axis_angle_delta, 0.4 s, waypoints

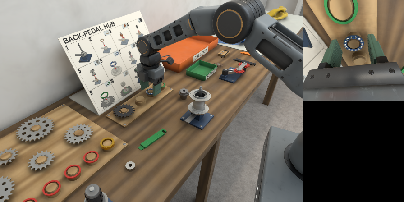R 624 -168 39, 0 0 -100, -96 27 0, 55. Camera 256 519 548, 38 -71 -59, -89 -46 -2

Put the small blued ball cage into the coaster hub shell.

position: 0.0 0.0 -0.3; rotation: -0.40 -0.91 -0.07 0.1; gripper: 5.1
